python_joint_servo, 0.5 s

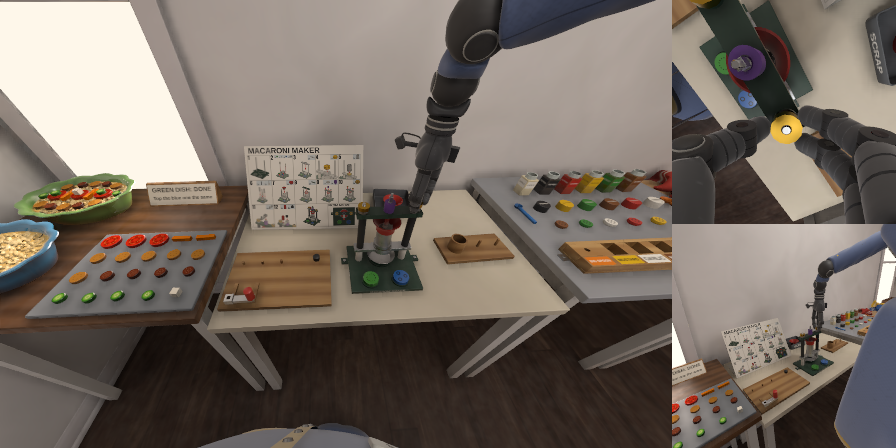R joints 143 28 -131 121 -57 32 -162, 636 -136 242, 1 1 -100, 93 -37 0, 25, tips 0 -24 177, 15 23 178, -15 22 178. Torso joints 545. Head 8 42. Camera 138 7 588, 74 10 -67, 14 -99 0
arm.servo_j([2.494, 0.496, -2.284, 2.115, -0.988, 0.567, -2.833])
arm.gripper.move(0.025)
arm.move_thumb(0.000, -0.024, 0.177)
arm.move_index(0.015, 0.023, 0.178)
arm.move_middle(-0.015, 0.022, 0.178)
torso.move(0.545)
head.move(0.139, 0.730)

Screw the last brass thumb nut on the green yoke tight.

arm.servo_j([2.456, 0.516, -2.232, 2.109, -1.044, 0.552, -2.251])
arm.gripper.move(0.005)
arm.move_thumb(0.000, -0.013, 0.173)
arm.move_index(0.015, 0.014, 0.175)
arm.move_middle(-0.015, 0.015, 0.175)
